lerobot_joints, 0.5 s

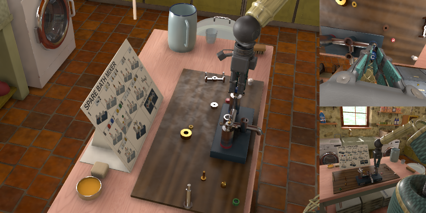R joints 159 22 25 119 -35 -55 60, 604 -156 1026, 0 0 -100, -34 -94 0, 14. Torso joints 516. Base. Camera 796 1008 1925, 6 -75 -65, -100 -7 0
{"j1.pos": 158.9, "j2.pos": 22.3, "j3.pos": 25.3, "j4.pos": 119.0, "j5.pos": -35.3, "j6.pos": -55.0, "j7.pos": 60.1, "grip.pos": 13, "t1.pos": 516.2, "forward.pos": 0.0, "left.pos": 0.0, "turn_left.pos": 0.0}

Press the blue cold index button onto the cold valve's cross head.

{"j1.pos": 158.8, "j2.pos": 22.2, "j3.pos": 25.2, "j4.pos": 119.0, "j5.pos": -35.2, "j6.pos": -55.0, "j7.pos": 60.0, "grip.pos": 0, "t1.pos": 515.9, "forward.pos": 0.1, "left.pos": 0.0, "turn_left.pos": 0.0}
